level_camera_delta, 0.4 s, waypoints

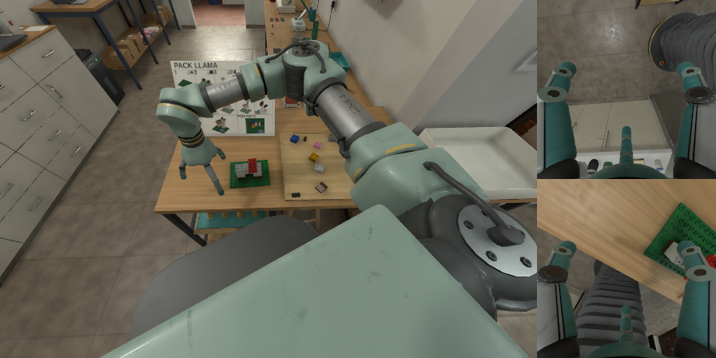R -192 476 338, 0 100 0, 99 0 10, 142, tips 0 -82 147, 71 41 146, -71 41 147. L -519 271 -36, 0 100 0, 89 0 45, 142, tips 0 82 147, 71 -41 147, -71 -41 147. Base. Head -27 56. Camera 1437, 0 83 56, 100 0 0

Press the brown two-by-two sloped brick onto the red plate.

R508486500500503500482t500513500i488494500m511494500 L500500500500500500500 B500500500
